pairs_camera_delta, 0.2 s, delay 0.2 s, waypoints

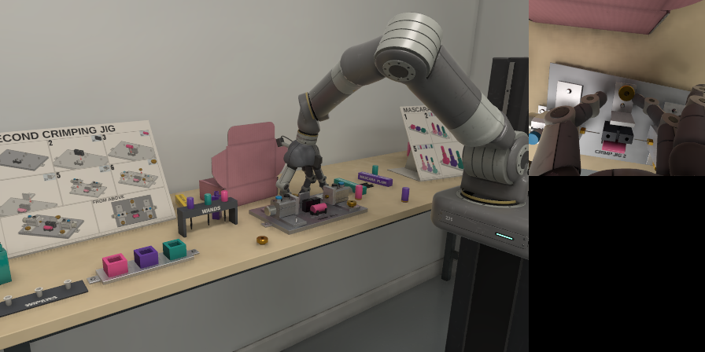R 89 57 1254, -17 89 43, 72 -19 67, 43, tips 0 -29 176, 30 122 159, 0 37 180, -30 119 162. Base. Camera 1283, 0 -96 -27

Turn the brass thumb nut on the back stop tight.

position x=+5 y=-11 z=+44 rotation rx=-0.4 ry=-0.4 rz=-0.3 grip=-9 thumb thumb_x=+0 thumb_y=+0 thumb_z=+0 index index_x=+0 index_y=+3 index_z=-3 middle middle_x=+0 middle_y=-10 middle_z=-2 ring ring_x=+0 ring_y=+5 ring_z=-5 | base forward=+0 left=+0 turn_left=+0.2
